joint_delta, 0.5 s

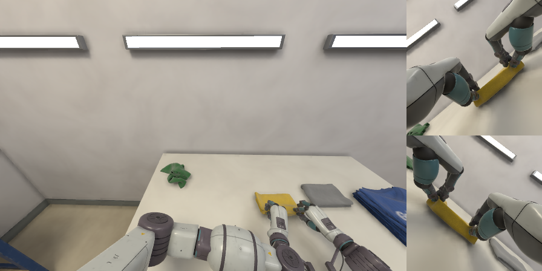R joints -13 48 9 108 -4 2 43, 572 -479 854, 70 4 -72, 69 23 69, 0, tips 22 45 154, 30 65 156, 5 65 154. L joints 65 -1 -102 91 -33 -86 89, 573 -335 856, 70 -7 -71, -68 26 -69, 0, tips 21 -46 153, 31 -63 155, 7 -63 155. Torso joints 525. Base. Head 0 30. Camera 172 0 1525, 87 0 -50, 0 -100 0

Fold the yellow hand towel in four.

R481492512506497507496500t504538483i499472487m501489494 L492500495507494489497500t505466485i497527487m500512493 B500500500 E500501
